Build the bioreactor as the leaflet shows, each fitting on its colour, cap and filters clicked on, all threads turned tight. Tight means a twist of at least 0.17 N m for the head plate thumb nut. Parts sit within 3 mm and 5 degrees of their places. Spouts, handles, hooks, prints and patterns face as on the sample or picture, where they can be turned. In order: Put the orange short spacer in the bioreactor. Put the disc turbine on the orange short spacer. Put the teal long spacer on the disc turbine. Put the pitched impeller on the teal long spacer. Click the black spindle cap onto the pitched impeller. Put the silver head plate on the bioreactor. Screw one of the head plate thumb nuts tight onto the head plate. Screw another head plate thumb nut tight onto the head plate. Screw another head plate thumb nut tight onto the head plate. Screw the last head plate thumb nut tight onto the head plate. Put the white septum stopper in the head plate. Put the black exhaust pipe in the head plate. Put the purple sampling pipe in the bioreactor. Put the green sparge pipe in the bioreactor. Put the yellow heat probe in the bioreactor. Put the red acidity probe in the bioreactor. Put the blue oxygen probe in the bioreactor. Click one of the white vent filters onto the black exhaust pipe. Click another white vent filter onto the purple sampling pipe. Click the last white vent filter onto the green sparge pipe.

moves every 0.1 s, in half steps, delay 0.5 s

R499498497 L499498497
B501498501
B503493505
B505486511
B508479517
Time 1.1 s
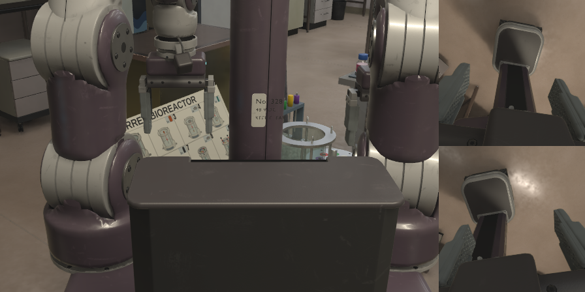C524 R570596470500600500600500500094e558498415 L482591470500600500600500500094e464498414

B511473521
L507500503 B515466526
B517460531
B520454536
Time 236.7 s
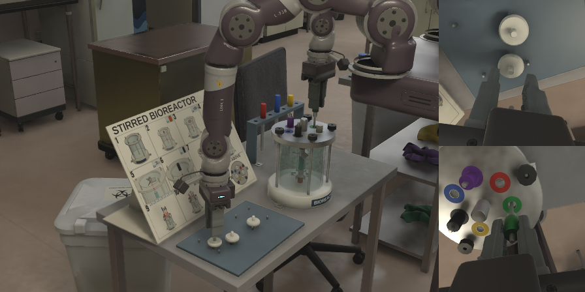C524 R568633616500600500569500572017e590507612 L498681534500600500531500405029e512555534

R507532499
R509528500
R509526500
hold
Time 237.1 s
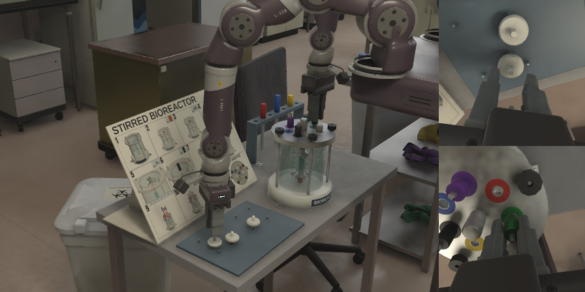C524 R568641616500600500569500572017e585515613 L498681534500600500531500405029e512555534

hold
R504514500
R502504501499500497510
R502500501499500497507
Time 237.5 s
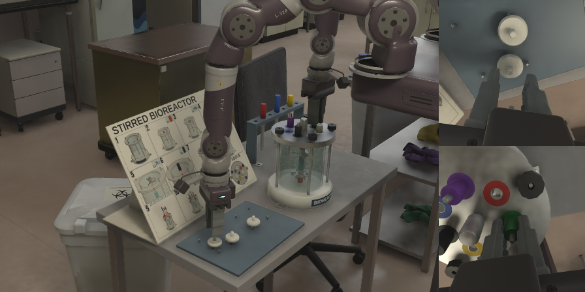C524 R568643616499600500569500572017e584517613 L498681534500600500531500405029e512556534

hold
hold
hold
hold
hold
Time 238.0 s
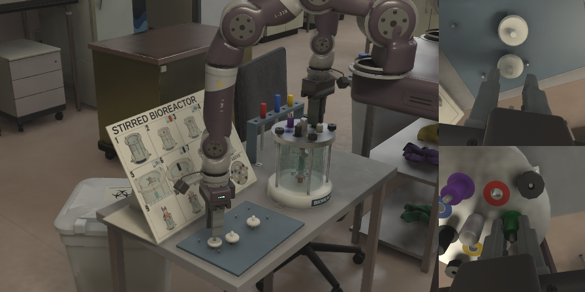C524 R568643616500600500569500572022e584517613 L498681534500600500531500405029e512556534

hold
R502486501
R502472501
R504458502
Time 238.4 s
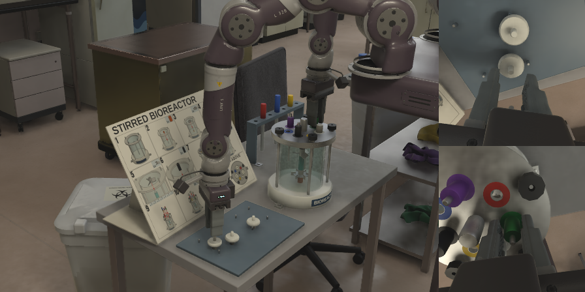C524 R568643616500600500569500572024e584518613 L498681534500600500531500405029e512555534

R504452506
R503458528
R499470555500500500503
R498484582
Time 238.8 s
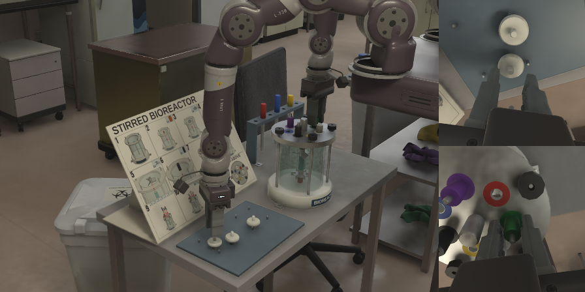C524 R568643616500600500569500572024e584517613 L498681535500600500531500405029e512555534

R496494601
R495498608
R495500608
R495500608
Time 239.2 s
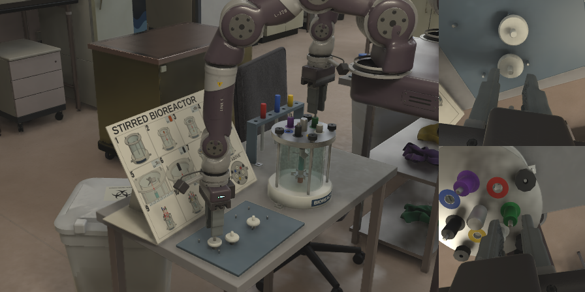C524 R568634618500600500569500572024e589509614 L498681534500600500531500405029e512555534

R495500608
R494502609
R496506610
R496510610
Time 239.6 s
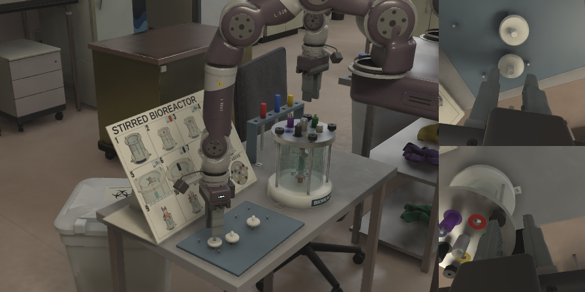C524 R567632638500600499569501572027e592509627 L498681535500600500531500405029e512555534

R495514608
R496518606
R494524605
R495536603
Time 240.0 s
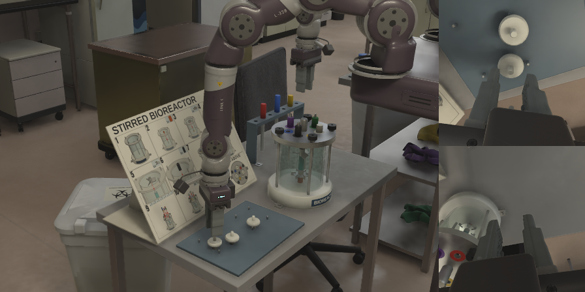C524 R566632660500600499569501572027e594513640 L498681534500600500531500405029e512555534

R494548594
R497564573
R497574549
R500568524
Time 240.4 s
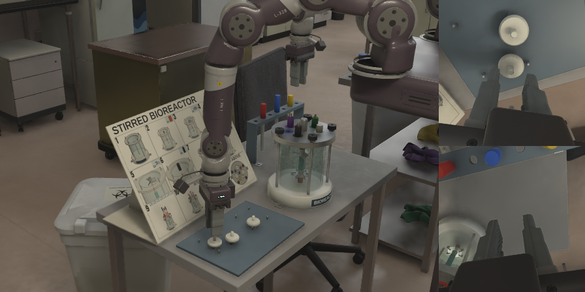C524 R564635682500600499569501572027e596522652 L498681535500600500531500405029e512555534

R501554507
R500534500
R501518498
hold
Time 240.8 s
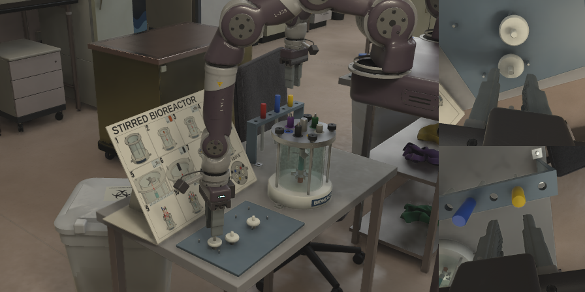C524 R563644701500600499569501572027e597540662 L498681535500600500531500405029e512555534

hold
hold
R502500496
R502502496500500500473
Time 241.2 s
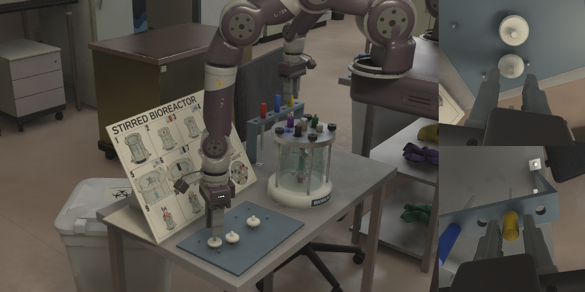C524 R563656704500600499569500572027e597553663 L498681535500600500531500405029e512555534

hold
hold
hold
hold
hold
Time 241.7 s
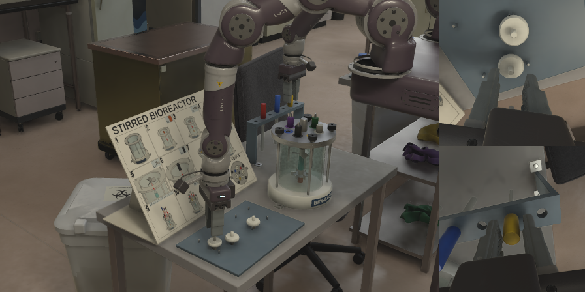C524 R563657704500600500569500572027e597553663 L498681535500600500531500405029e512555534

R503484499
R503464499
R503434499
R503410497
R503392497
R503386497500500500500
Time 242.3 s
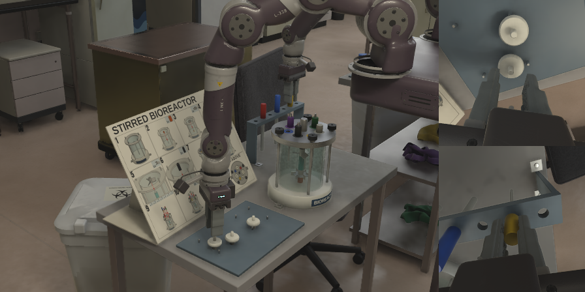C524 R563657704500600500569500572017e596554663 L498681535500600500531500405029e512555534

R503384493500502500500
R504386482498506499500
R504398458498512499500
R505414432498516499500
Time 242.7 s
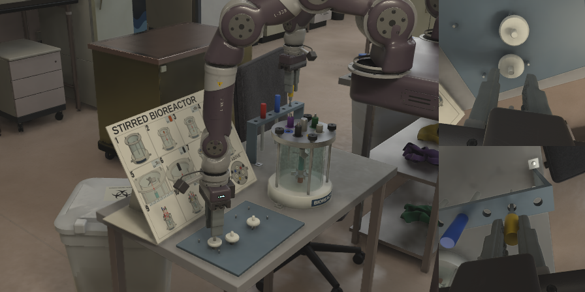C524 R563645704500600500569500572017e597542662 L498681535500600500531500405029e512555534

R506432410498520499500
R505446397498524499500
R506458391498526499500
R505468388498526499500
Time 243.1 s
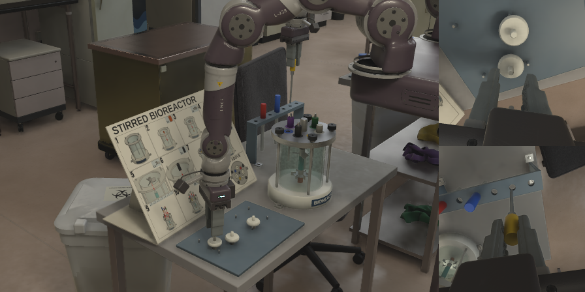C524 R563622702500600501571500571017e600524658 L498681535500600500531500405029e512555534

R505478388498528499500
R505482388497530501500
R506486386497530501500
R507490384498530499500
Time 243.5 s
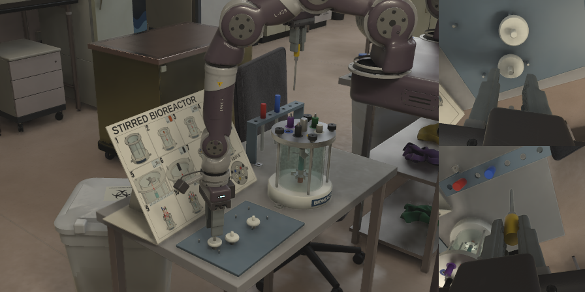C524 R563607686500600501580500560017e603506646 L498681535500600500531500405029e512555534

R505492383498530499500
R504494385497530501500
R506496386497528501500
R506498386497528501500
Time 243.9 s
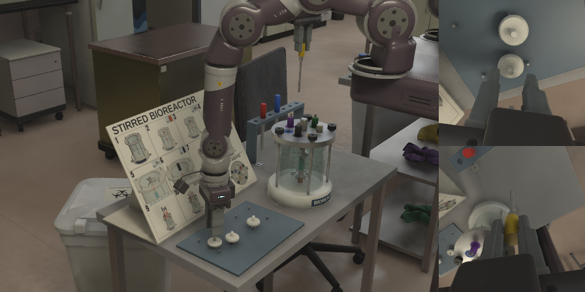C524 R563602663500600501590500543017e605496633 L498681535500600500531500405029e512555534

R506500386498526499500
R506504386498522499500
R505514392497520501500
R505526403497516501500
